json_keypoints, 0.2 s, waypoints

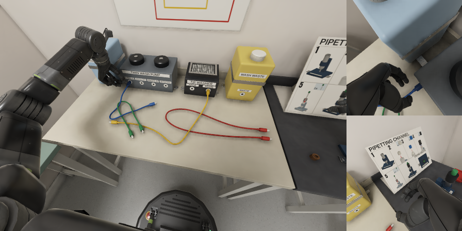R 439 -371 212, 49 42 -76, 52 -85 -13, 29, tips 15 25 124, 24 69 125, 6 69 125, -10 41 66, -22 39 60. L 592 385 73, 9 -52 -85, -11 -85 51, 29, tips 15 -24 124, 24 -69 125, 6 -68 125, -10 -40 66, -21 -39 59. Base. Head 12 46. Camera 135 16 483, 58 14 -80, 20 -98 -3
{"right": {"points": [380.4, -421.0, 303.4, 426.5, -350.1, 214.9, 451.9, -391.7, 208.4], "thumb": [14.9, 24.7, 124.4], "index": [23.5, 69.1, 125.2], "middle": [6.1, 68.6, 124.9], "ring": [-10.1, 40.6, 66.1], "little": [-21.6, 39.2, 59.7]}, "left": {"points": [581.0, 447.1, 175.4, 589.2, 363.9, 85.9, 594.5, 405.9, 60.9], "thumb": [14.9, -24.4, 124.1], "index": [23.7, -68.8, 125.3], "middle": [6.3, -68.5, 125.2], "ring": [-9.9, -40.3, 66.0], "little": [-21.4, -39.1, 59.5]}, "base": [0.0, 0.0, 0.000], "head": [0.201, 0.800]}

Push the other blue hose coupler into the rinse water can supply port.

{"right": {"points": [380.1, -420.7, 303.7, 426.2, -349.9, 215.1, 451.6, -391.4, 208.7], "thumb": [15.0, 24.5, 124.2], "index": [23.8, 69.6, 125.2], "middle": [5.8, 68.8, 125.4], "ring": [-10.1, 40.7, 65.8], "little": [-20.9, 39.3, 59.1]}, "left": {"points": [550.6, 427.7, 189.2, 566.1, 357.3, 90.2, 581.5, 401.0, 73.7], "thumb": [15.3, -24.5, 124.0], "middle": [6.4, -68.4, 125.2], "ring": [-9.9, -40.4, 66.2], "little": [-21.2, -39.1, 59.5]}}
